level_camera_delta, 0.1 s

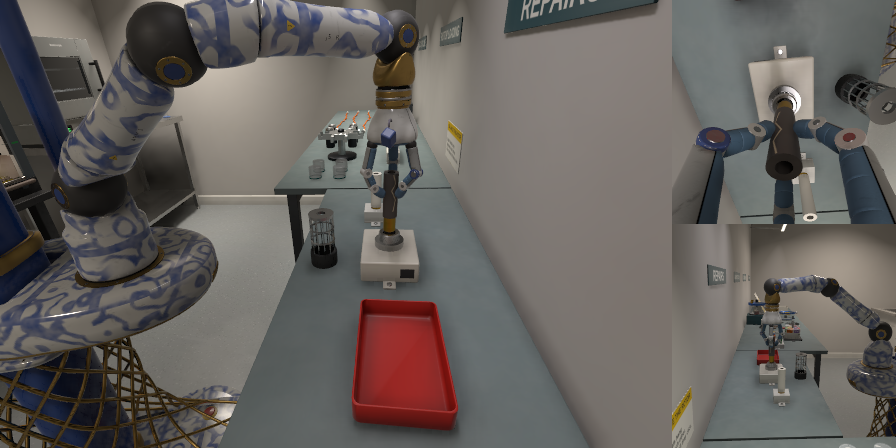R 92 224 595, -1 100 -1, -74 0 68, 21, tips 0 -18 145, 16 9 145, -16 9 145. Camera 388, -2 44 90, 100 5 0

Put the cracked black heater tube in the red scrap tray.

R499473485500499500485t500522487i472484480m528484480
